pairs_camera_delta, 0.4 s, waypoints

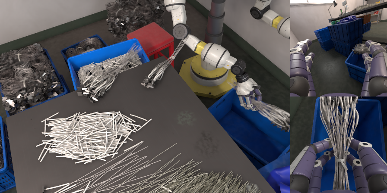R 790 79 1909, 45 83 33, -72 56 -41, 0, tips 29 -12 231, 29 8 229, -29 1 231, -29 -17 234. L 1157 -149 1747, -21 81 -55, -92 3 39, 202, tips 29 117 235, 29 -117 234, -29 -117 234, -29 117 234. Camera 1966, -9 -64 -77

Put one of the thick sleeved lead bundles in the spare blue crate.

R: position x=+6 y=+19 z=-6 rotation rx=-0.6 ry=+1.0 rz=-0.2 thumb thumb_x=+1 thumb_y=+20 thumb_z=-10 index index_x=+0 index_y=-25 index_z=-12 middle middle_x=+0 middle_y=-32 middle_z=-18 ring ring_x=+0 ring_y=+39 ring_z=-20 | L: position x=+0 y=+0 z=+0 rotation rx=-0.1 ry=+0.1 rz=+0.2
